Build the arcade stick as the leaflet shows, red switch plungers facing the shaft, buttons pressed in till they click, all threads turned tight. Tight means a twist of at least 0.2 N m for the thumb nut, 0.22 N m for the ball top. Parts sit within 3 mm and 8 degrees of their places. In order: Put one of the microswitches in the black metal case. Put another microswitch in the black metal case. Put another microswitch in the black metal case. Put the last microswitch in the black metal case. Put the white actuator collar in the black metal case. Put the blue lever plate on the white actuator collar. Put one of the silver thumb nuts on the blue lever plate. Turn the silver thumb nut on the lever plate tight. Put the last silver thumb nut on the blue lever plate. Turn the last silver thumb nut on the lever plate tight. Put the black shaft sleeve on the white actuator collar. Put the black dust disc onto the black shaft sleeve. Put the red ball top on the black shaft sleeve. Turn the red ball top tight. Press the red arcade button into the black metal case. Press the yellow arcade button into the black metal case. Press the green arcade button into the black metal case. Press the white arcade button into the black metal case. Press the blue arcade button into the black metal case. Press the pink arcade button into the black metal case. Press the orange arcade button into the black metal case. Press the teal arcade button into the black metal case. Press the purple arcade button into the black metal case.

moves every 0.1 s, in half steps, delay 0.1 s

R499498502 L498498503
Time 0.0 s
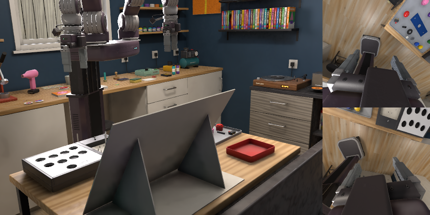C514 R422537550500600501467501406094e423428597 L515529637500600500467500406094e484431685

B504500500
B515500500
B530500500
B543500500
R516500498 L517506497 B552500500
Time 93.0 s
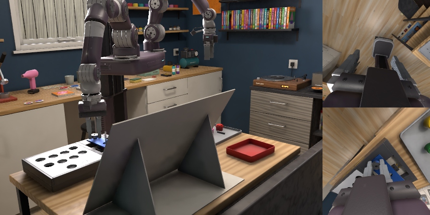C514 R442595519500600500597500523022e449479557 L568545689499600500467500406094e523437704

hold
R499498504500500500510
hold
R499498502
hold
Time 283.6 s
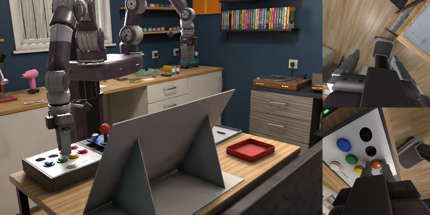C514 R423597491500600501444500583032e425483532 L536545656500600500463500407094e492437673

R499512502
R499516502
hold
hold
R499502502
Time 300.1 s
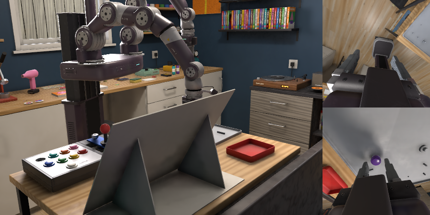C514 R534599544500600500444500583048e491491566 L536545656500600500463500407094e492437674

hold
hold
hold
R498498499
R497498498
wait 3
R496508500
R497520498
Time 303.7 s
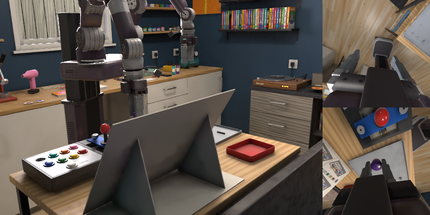C514 R478574514501600501444500583032e454463552 L536545656499600500463500407094e492437673

R381476441
R381478441
R381480441
R381486441
R379494442
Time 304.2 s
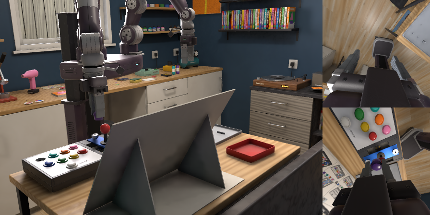C514 R448569498501600501444500583032e438461545 L536545656499600500463500407094e492437673

R380504440498500503500
R383518442
R392538447
R404556455
R429570467
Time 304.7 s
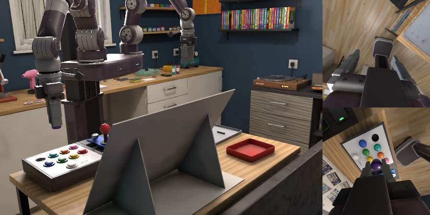C514 R419572483501600501444500583032e422470535 L536545656500600500463500407094e492437673

R456576481
R478568489
R492554498
R497534501
R499518502
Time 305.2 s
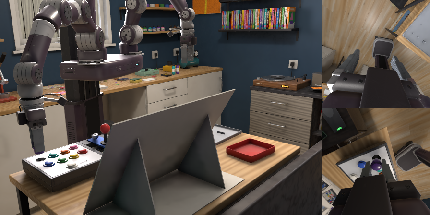C514 R408590477500600501444500583032e416486528 L536545656500600500463500407094e492437673

hold
hold
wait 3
R500498504
hold
hold
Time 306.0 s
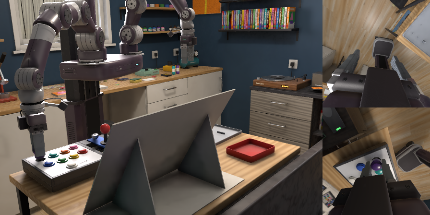C514 R408592477500600500444500583032e416487528 L536545656500600500463500407094e492437673

hold
R501508503
R501520503
R501524503
R499522502
R499512502
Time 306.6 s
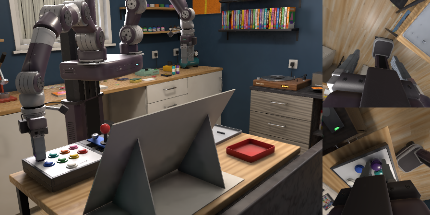C514 R408596478500600500444500583032e416490527 L536545656500600500463500407094e492437673

hold
hold
hold
R501496503
R501494503500498500510
R499492502500498500507
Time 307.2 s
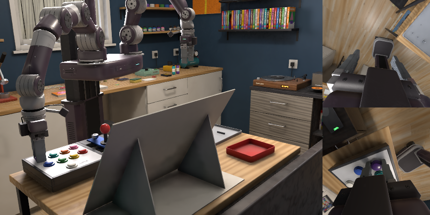C514 R408597477500600500444500583032e416491527 L536545656500600500463500407094e492437673

R499494502500500500500
hold
hold
R501498503500500500461
hold
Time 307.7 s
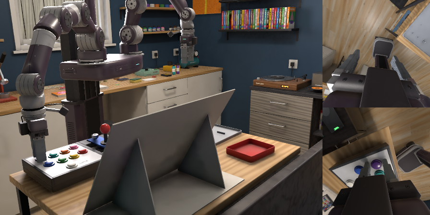C514 R408597477500600500444500583039e416491527 L536545656500600500463500407094e492437673

hold
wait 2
R499504502
R499508502
R498512503
R500516504
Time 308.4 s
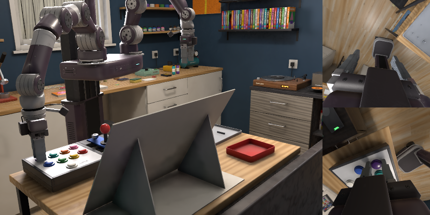C514 R408597477500600500444500583032e416491526 L536545656500600500463500407094e492437673

R501516503
R501514503
R501504503
R500494504
R500492504
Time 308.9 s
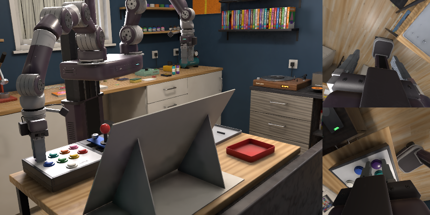C514 R408597477500600500444500583032e416491526 L536545656500600500463500407094e492437673

hold
hold
hold
R501490503498500499510
R501490503498500499507
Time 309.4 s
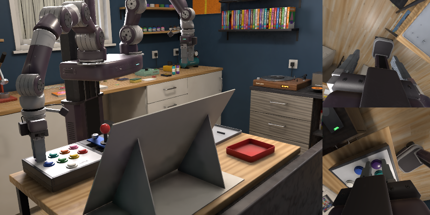C514 R408597477500600500444500583035e416491527 L536545655500600500463500407094e492437673

R500494504500500500500
hold
hold
hold
R499498502
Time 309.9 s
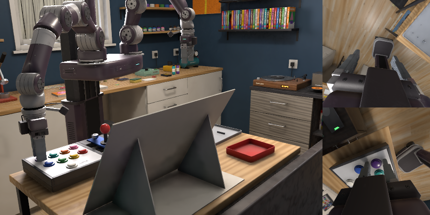C514 R408596477500600500444500583039e416490527 L536545656500600500463500407094e492437673

hold
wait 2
R499478502
R501454503
R500428504
R500410512500500500510
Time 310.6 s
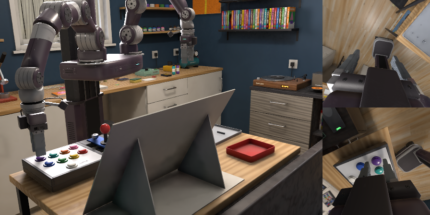C514 R408590477500600500444500583039e416487528 L536545655500600501463500407094e492437673

R503402530
R508406553500500500515
R513426580
R516448595503500499510
R515466593
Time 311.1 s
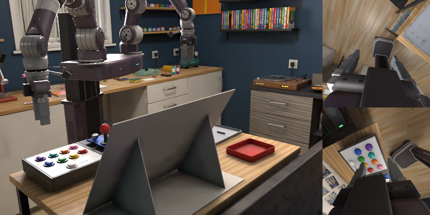C514 R410568490500600499444501583074e418466540 L536545656500600501463500407094e492437673

R510476581503500499506
R509484563
R506488548
R504492528
hold
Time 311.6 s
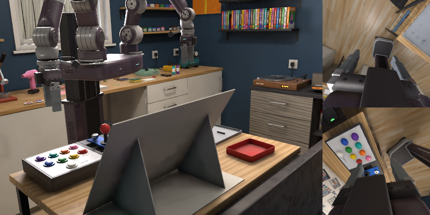C514 R413563507500600499444501583080e420454552 L536545656500600500463500407094e492437673

hold
hold
hold
hold
hold
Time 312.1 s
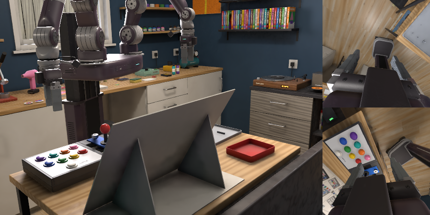C514 R413563507500600500444500583080e420454553 L536545656500600500463500407094e492437673

hold
hold
hold
hold
hold
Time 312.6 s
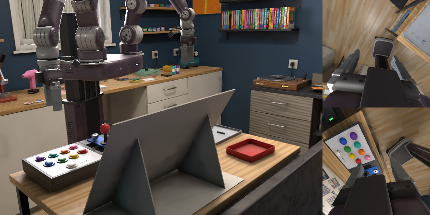C514 R413563507500600500444500583080e420454553 L536545656500600500463500407094e492437673

done
